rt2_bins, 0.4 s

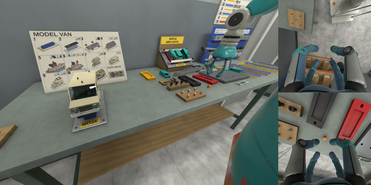R 240 -646 84, 2 0 -100, -68 -73 -1, 39, tips 0 -26 123, 26 0 123, 0 26 123, -27 0 123. L 353 279 240, 0 0 -100, -78 -62 0, 44, tips 0 29 123, 29 0 123, 0 -28 123, -29 0 123. Base. Head -41 32. Camera 144 -58 250, 64 -55 -53, -65 -76 0

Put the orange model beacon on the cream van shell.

0 127 127 102 127 130 122 176 128 128 128 128 128 128 128 128 128 128 128 128 128 128 128 128 128 128 166 128 128 128 128 128 128 128 128 128 128 128 128 128 128 128 128 128
